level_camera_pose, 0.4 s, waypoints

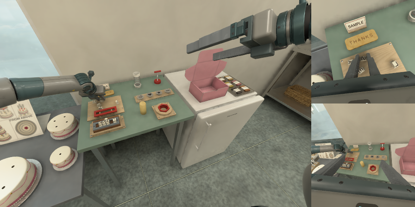R 155 144 393, -59 50 63, 81 36 47, 128. L -368 542 644, -8 84 54, 99 0 15, 26. Base. Camera 576, 0 67 74, 100 0 0
R539536348441550563581536547128 L408635411492584554599500515026 B500500500

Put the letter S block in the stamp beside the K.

L408636411492584554599500515015
